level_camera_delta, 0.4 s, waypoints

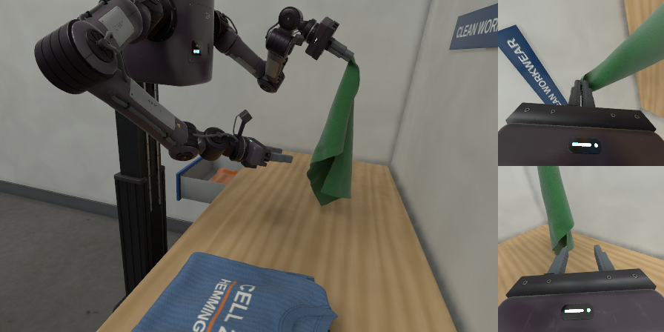R 112 268 803, 90 21 38, 38 0 -92, 50. L 301 -3 977, 86 45 -26, -24 78 58, 2. Base. Camera 1372, 2 36 93, 100 -7 0

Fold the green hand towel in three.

R500500500 L505491500529516489498 B500500500
